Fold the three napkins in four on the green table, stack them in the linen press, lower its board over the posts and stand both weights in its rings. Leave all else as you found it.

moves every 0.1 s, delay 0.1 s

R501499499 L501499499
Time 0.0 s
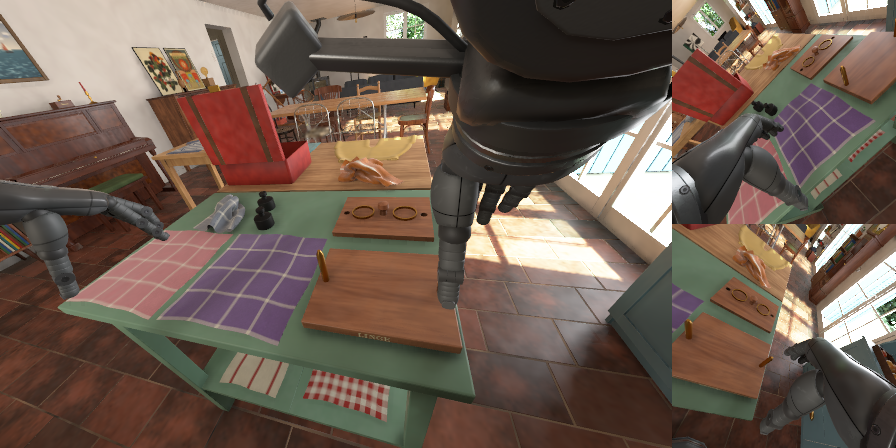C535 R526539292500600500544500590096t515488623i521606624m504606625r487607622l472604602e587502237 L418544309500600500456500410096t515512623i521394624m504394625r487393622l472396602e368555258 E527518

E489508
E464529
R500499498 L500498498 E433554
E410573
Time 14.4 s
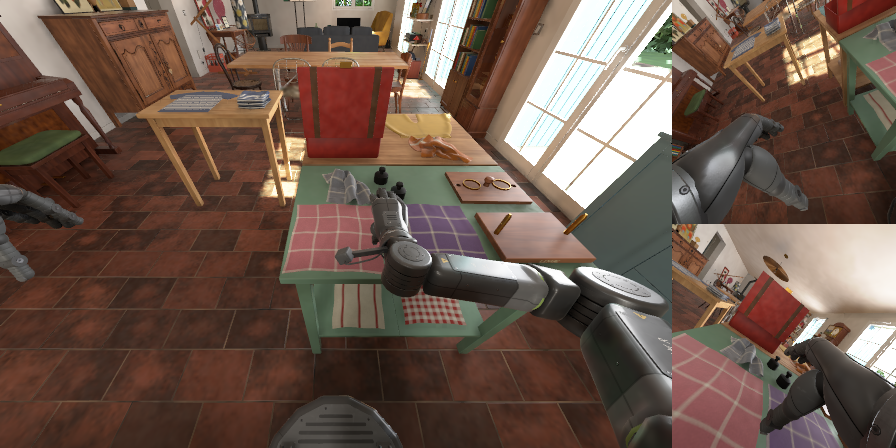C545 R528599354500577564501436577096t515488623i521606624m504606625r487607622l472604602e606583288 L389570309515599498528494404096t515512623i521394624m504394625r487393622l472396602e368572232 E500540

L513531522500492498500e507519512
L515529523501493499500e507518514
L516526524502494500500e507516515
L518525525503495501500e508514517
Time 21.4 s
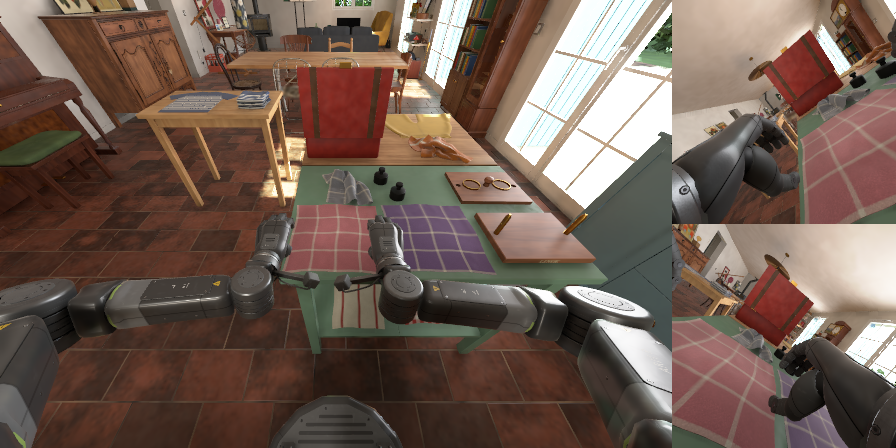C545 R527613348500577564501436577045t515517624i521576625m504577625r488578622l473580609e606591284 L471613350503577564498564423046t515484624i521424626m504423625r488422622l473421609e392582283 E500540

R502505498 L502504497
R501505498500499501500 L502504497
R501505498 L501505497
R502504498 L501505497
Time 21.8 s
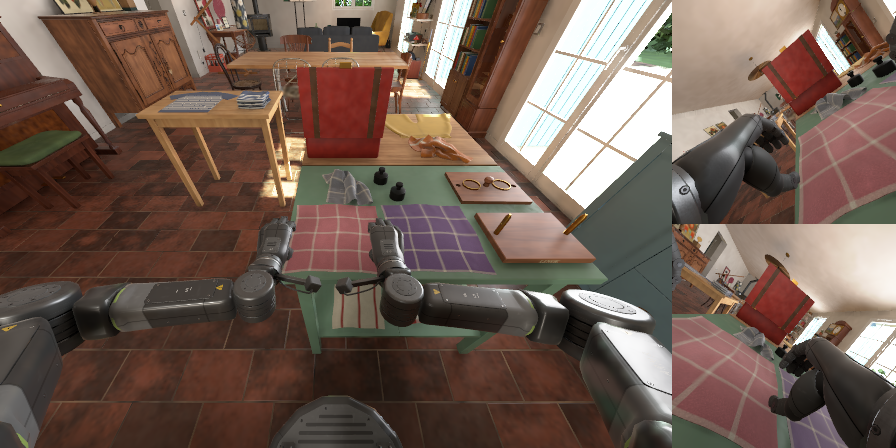C545 R528616348499577564501436577045t515517624i521576625m504577625r488578622l473580609e606591283 L472615349503577564498564423046t515484624i521424626m504423625r488422622l473421609e393583282 E500540

R502504498 L502504497
R501504498 L502504497
R501504498 L502505497
R501504498 L502505497
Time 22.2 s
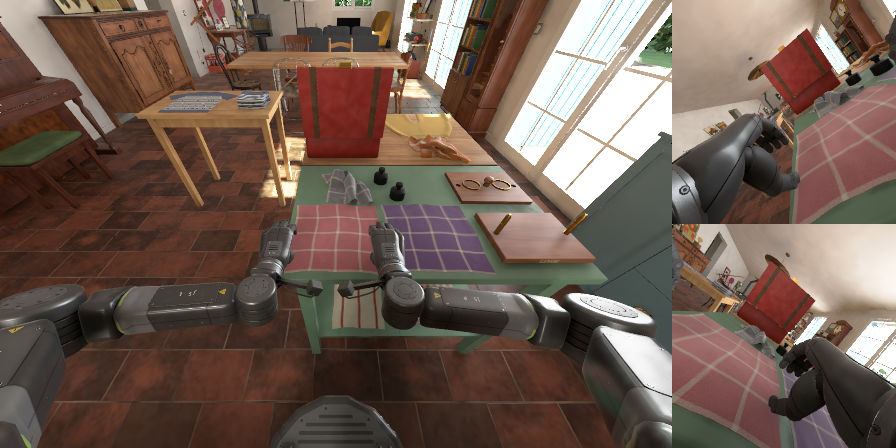C545 R528618348498577564501436577045t515517624i521576625m504577625r488578622l473580609e607592282 L472618349503577564498564423046t515484624i521424626m504423625r488422622l473421609e394585282 E500540

R502505498 L502504497501500500500
R501505498 L501504498
R501505499501500500500e501499500 L500505499
R500504499 L500505499
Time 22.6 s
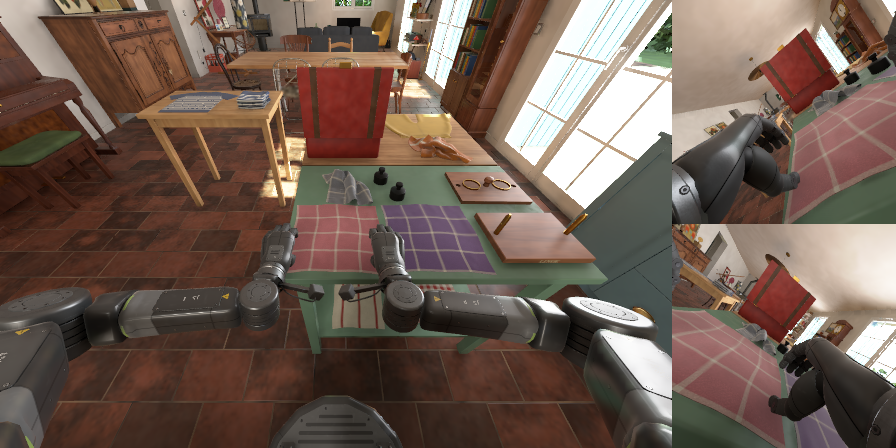C545 R529621347498576564501436577045t515517624i521576625m504577625r488578622l473580609e607593281 L473621348503576565498565424046t515484624i521424626m504423625r488422622l473421609e394587282 E500540

R500504500 L500505499
R500505499 L500505499
R500505499 L500505499e501499502
R500505499 L500505499e501499502
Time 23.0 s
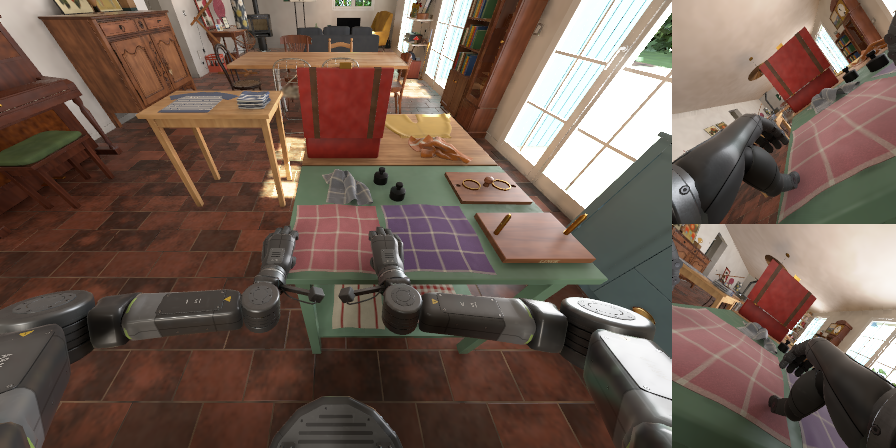C545 R529623347498576565501435576044t515518624i521576625m504577625r488578622l473580609e607594281 L473623348503576565498565424044t515482624i521424626m504423625r488422622l473421609e395587282 E500540

R500498499 L500498500e500501499
Rt500497501
Lt500504500
L500499499t500501500
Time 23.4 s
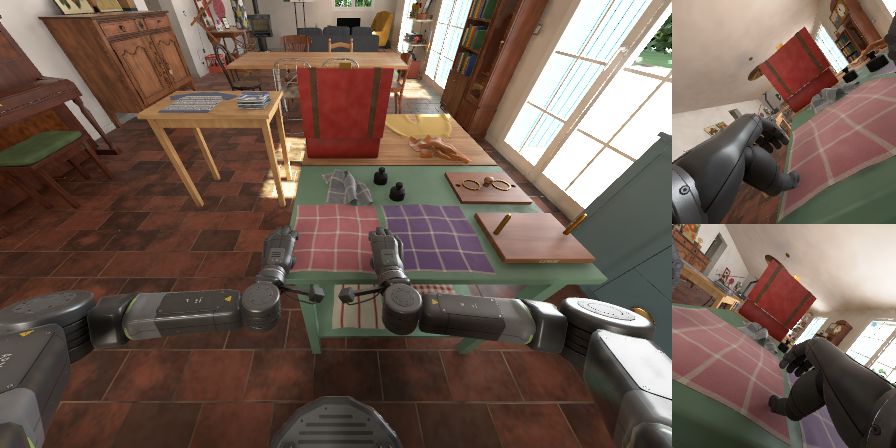C545 R529623347498576565500435576044t515517625i521576625m504577625r488578622l473580609e607593280 L473623348503576565498565424045t515483624i521424626m504423625r488422622l473421609e395588281 E500540

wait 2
R500500500t500499500
L500500499
R500501499 L500501500499499500500
R500501499 L500502500
R500501500499499499500t500498500
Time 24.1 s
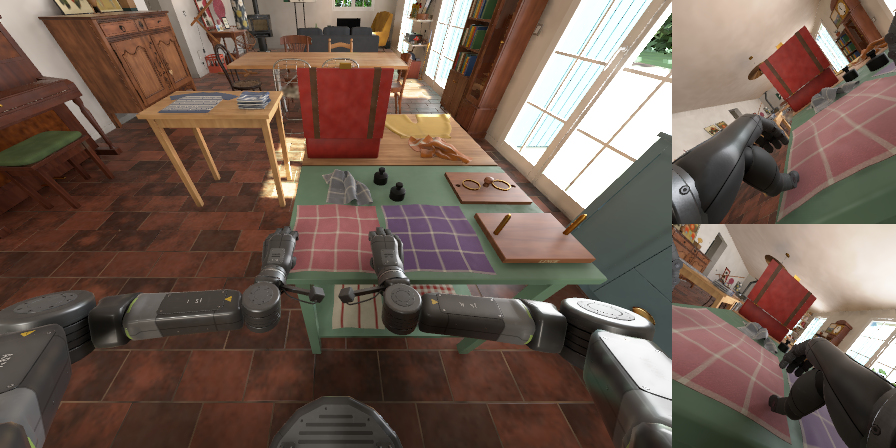C545 R529623347498576565501435576043t515518624i521576625m504577625r488578622l473580609e607594281 L473623348503577564499564423044t515482624i521424626m504423625r488422622l473421609e395588282 E500540

R500501499t500497500 L500501499
R500500495500500500500 L500500494
R501500489t500496500 L500500488t500503501
R501500479t500495500 L500500478t500504501
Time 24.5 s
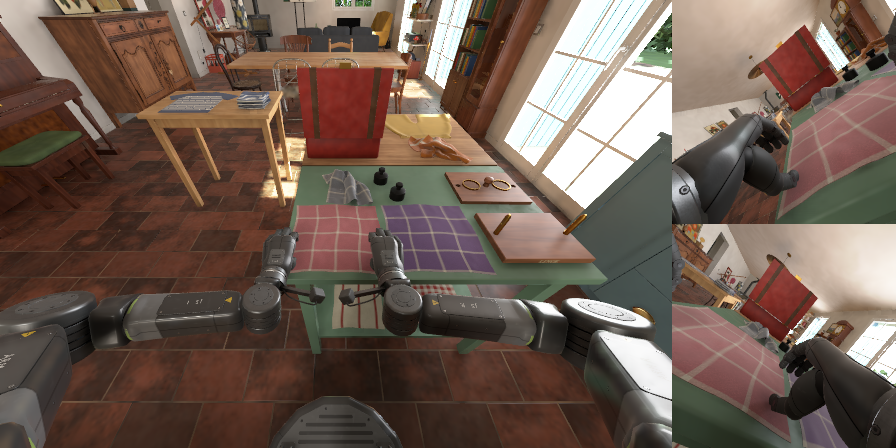C545 R529623346498577564500436577042t515519624i521576625m504577625r488578622l473580609e607593280 L473623347502577564499564423043t515481624i521424626m504423625r488422622l473421609e395588281 E500540

R501500472 L500500472
R500500475t499494500 L501500474t500506500
R500500483t499494501e502502497 L501500482
R500500491 L500500490t499506500
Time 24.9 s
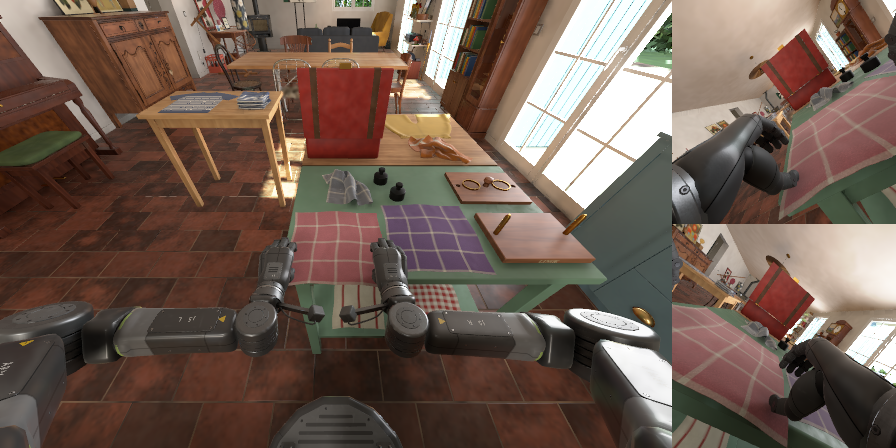C545 R529623337498576564500436577044t515518624i521576625m504577625r488578622l473580609e608596277 L473623338503577564499564423043t515481624i521424626m504423625r488422622l473421609e394591279 E500540

Lt499506500
R501498499 L500497499e500497502
R501494498 L500493499t499506500e500495504
R500487495501500500500t500495500 L500487496502500501500t500505500e500495503
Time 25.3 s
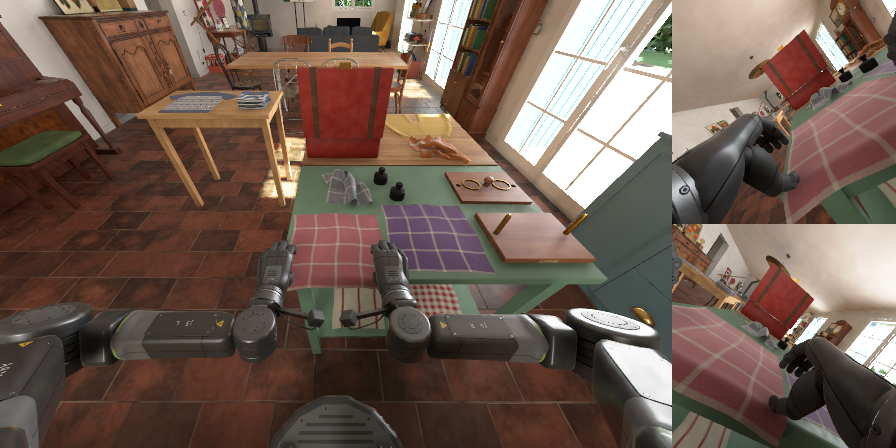C545 R529622335498577564500436577047t515515625i521576625m504577625r488578622l473580609e609595277 L473622336503577564499564423048t515486624i521424626m504423625r488422622l473421609e393590278 E500540

R500482490504500500500t500499500 L500483491504500501500t500499500
R501486480509500500500t501503500 L501487480509500500500t500497500
R502496469514500500500 L500496471514500500500t500496500
R502504464518500500500e500518482 L501504466518500500500
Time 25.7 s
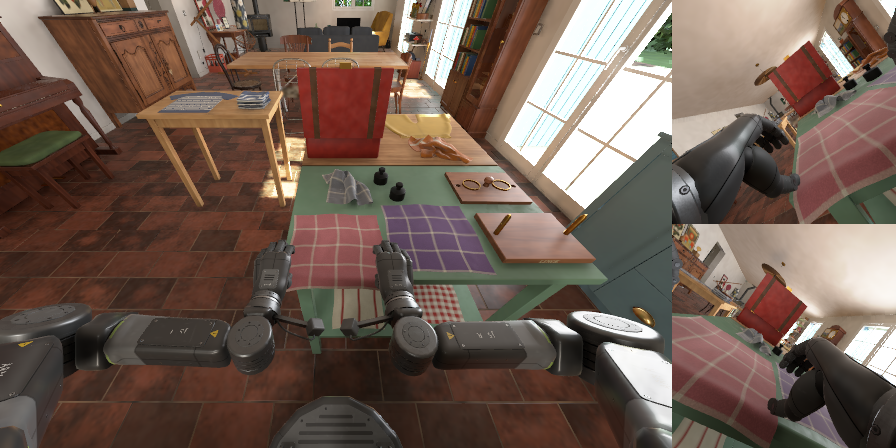C545 R529617328498569573500427569047t515515625i521576625m504577625r488578622l473580609e610598274 L473617329502569573498573431047t515485624i521424626m504423625r488422622l473421609e393593276 E500540

R502510466519500500500t500502500e498518483 L501509467519500500500e506522486
R501521474520500500500e494519484 L501520474519500500500e509522488
R500530483519500500500e490520486 L500530483519500499500e512522489
R499534494516500500500e487518491 L500534493516500499500
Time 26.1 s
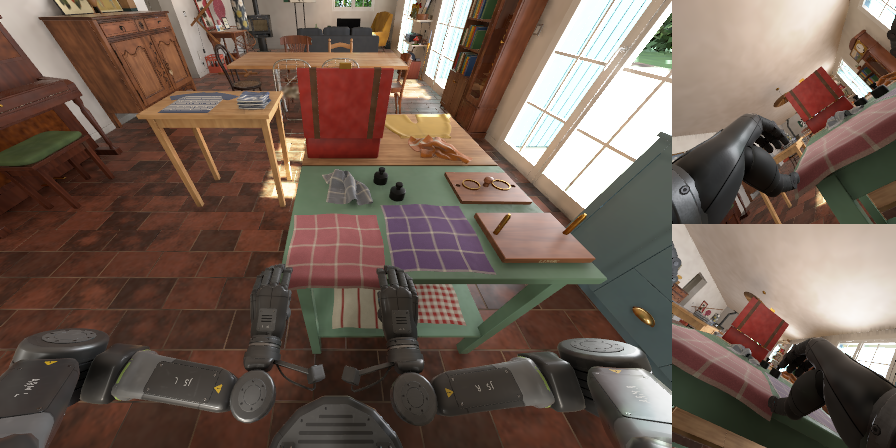C545 R530622319499549587500413549045t515517625i521576625m504577625r488578622l473580609e609603269 L473622320502550587499587450046t515484624i521424626m504423625r488422622l473421609e395600272 E500540

R500531503512500500500e487514497 L501532502513500500500e513519491
R500523513508500500500 L501523511508500500500e509515491
R500513518504500500500 L500513517504500500500e505507496
R500503519 L500502518
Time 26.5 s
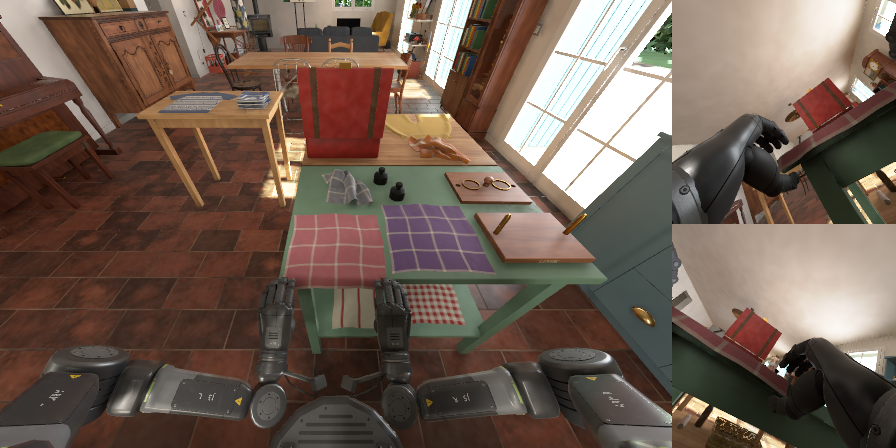C545 R530634322498534594500406534045t515517625i521576625m504577625r488578622l473580609e603609268 L473634323502534594499594466046t515484624i521424626m504423625r488422622l473421609e400608268 E500540

R500496514 L500496514
R500490507 L500490507
R501487500 L500487500
R500484498 L500484498
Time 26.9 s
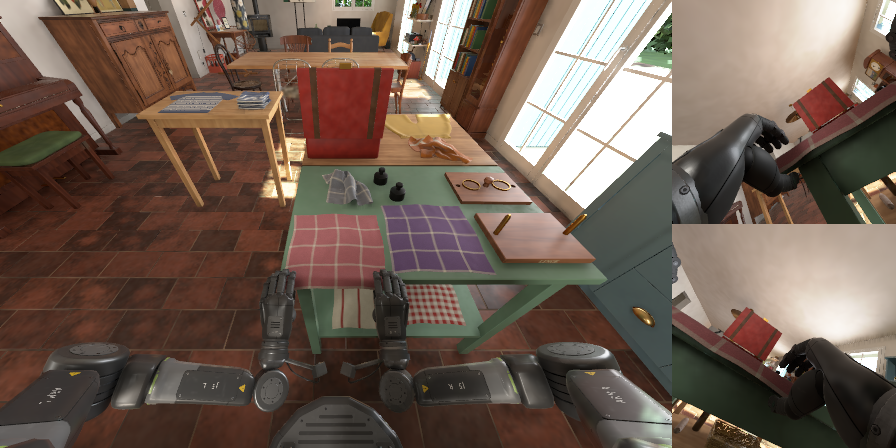C545 R530631326498534594500406534045t515517625i521576625m504577625r488578622l473580609e604608269 L474631326502534594499594466046t515484624i521424626m504423625r488422622l473421609e400607269 E500540

R500484498 L500484498
R500486499 L499486499
R500490499 L500490499
R500494499 L500494499
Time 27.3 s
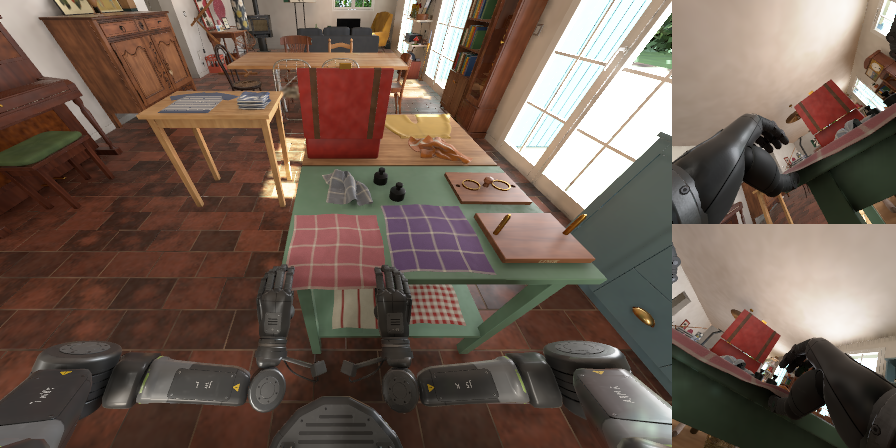C545 R530625325498535594500406535045t515517625i521576625m504577625r488578622l473580609e605606269 L473625325502535594499594466046t515484624i521424626m504423625r488422622l473421609e398605269 E500540

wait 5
R500500500 L500500500
hold
hold
hold
